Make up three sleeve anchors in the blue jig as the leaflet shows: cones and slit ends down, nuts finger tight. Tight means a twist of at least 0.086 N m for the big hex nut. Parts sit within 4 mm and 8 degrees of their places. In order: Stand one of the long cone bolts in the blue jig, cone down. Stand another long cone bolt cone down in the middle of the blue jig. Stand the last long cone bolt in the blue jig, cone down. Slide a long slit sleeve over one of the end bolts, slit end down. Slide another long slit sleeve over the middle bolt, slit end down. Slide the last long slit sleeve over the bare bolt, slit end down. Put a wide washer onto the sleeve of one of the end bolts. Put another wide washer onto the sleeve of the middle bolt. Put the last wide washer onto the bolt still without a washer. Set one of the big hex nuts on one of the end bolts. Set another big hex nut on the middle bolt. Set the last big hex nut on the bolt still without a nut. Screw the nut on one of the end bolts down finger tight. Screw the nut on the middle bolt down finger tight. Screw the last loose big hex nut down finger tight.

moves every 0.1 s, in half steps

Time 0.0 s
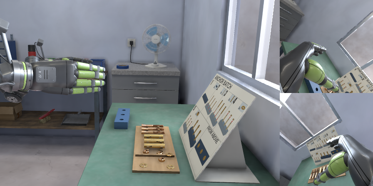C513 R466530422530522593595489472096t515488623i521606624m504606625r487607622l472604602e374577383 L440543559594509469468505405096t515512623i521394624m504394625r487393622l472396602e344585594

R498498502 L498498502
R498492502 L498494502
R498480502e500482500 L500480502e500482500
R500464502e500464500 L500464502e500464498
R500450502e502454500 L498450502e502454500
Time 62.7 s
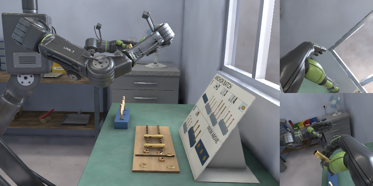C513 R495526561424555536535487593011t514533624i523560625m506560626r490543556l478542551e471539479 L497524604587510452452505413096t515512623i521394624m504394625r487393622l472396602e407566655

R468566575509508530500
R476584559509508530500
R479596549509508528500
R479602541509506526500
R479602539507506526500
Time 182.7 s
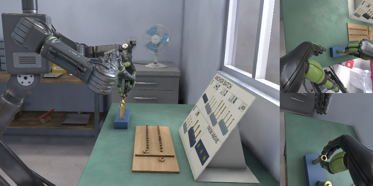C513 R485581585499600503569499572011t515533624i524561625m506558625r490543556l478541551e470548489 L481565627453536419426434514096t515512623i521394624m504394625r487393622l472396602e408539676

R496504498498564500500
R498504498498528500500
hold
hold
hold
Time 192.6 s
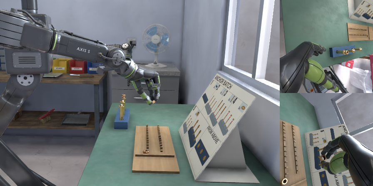C513 R515560486543590501554473580012t514533624i524561626m506558624r490543556l478542551e421505427 L481565627453536419426434514096t515512623i521394624m504394625r487393622l472396602e409539676

R476448557491468480500i498490497
R474456563492468484500
R472464571490466486500
R470472577488466490500
R468484583484466494500
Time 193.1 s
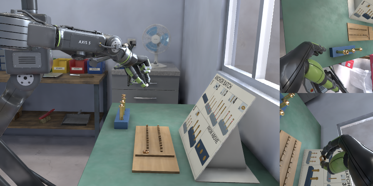C513 R508551505554584506524478595012t514533624i524561626m506558624r490543556l478542551e422506428 L481565627453536419426434514096t515512623i521394624m504394625r487393622l472396602e409539676

R467494587482466497500
R465502589484466500500
R465508587484468504500e571536530
R468516583486468508500e575538540
R472520579486466512500e577538546
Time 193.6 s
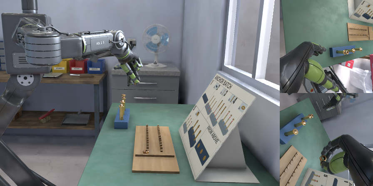C513 R500553528549587509494493600012t514533624i524561626m506558624r490543556l478542551e439516434 L481565627453536419426434514096t515512623i521394624m504394625r487393622l472396602e409539676

R472530573489468518500
R476530569489470518500
R476534565491470520500
R478538561491470522500
R480538559491472522500
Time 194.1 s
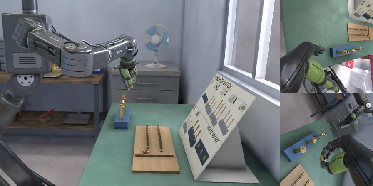C513 R493563546528595510466500594012t514533624i524561626m506558624r490543556l478542551e458526450 L481565627453536419426434514096t515512623i521394624m504394625r487393622l472396602e409539676

R480538561491472522500
R480540561491470522500
R480540559491472522500i498490496m500499500
R480538557491474520500
R482534553493474518500
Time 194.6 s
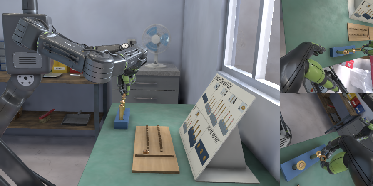C513 R488575562506600505443499582012t514533624i524561626m506558625r490543556l478542551e470533471 L481565627453536419426434514096t515512623i521394624m504394625r487393622l472396602e408539676

R485526542494480516500
R489518528496486510500
R492508512498494504500e509498524
hold
R500498498500500500500
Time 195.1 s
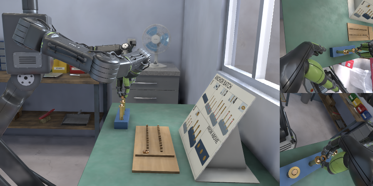C513 R486578567499600503436497577012t514533624i524561625m506558625r490543556l478542551e473535481 L481565627453536419426434514096t515512623i521394624m504394625r487393622l472396602e408539676

hold
hold
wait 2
R498498496t504512497
R500498494
hold
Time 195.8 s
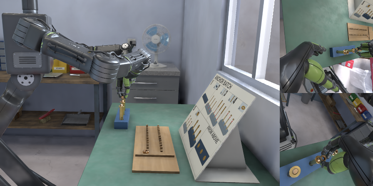C513 R486578566499600503436497576012t515533624i524561626m506558625r490543556l478542551e473535481 L481565627453536419426434514096t515512623i521394624m504394625r487393622l472396602e408539676

hold
hold
R496500496t504517494i497487496m500497499
R494504494t504518493i497487495m500496498
R494504496t504519493i497485495m500495498
R496504498i497484494
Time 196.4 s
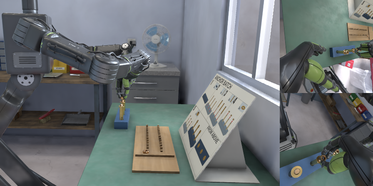C513 R485579566499600503436497577011t515534624i524561626m506558624r490543556l478542551e473536481 L481565627453536419426434514096t515512623i521394624m504394625r487393622l472396602e408539676

R498506502t503516495i498485495m500496499
R498506502t503513496i498487496m500498500
R498504502
R500504502
hold
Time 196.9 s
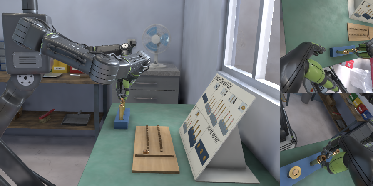C513 R486581567499600503436497577011t514533624i525561626m506558625r490543556l478542551e473536482 L481565627453536419426434514096t515512623i521394624m504394625r487393622l472396602e408539676

Rt504515495i497487495m499497498
Rt504517494i497486495m499496498
Rt504519493i497485494m500495498
hold
R498502496
R498502494500506500500
R498502494498538500500
